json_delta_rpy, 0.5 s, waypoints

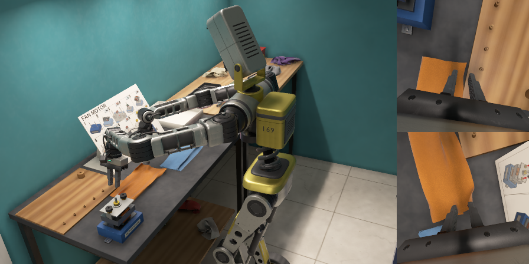R 485 159 49, 1 26 -96, 100 -2 0, 26. L 502 355 50, 0 26 -97, 100 -2 0, 26. Base. Camera -476 1312 970, 44 -76 -47, -88 -47 -7

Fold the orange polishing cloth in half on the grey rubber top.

{"right": {"position": {"x": -43.6, "y": 0.8, "z": 30.8}, "rotation": {"roll": -0.2, "pitch": 0.0, "yaw": -0.1}}, "left": {"position": {"x": -43.5, "y": 1.6, "z": 30.4}, "rotation": {"roll": 0.1, "pitch": -0.1, "yaw": 0.1}}}
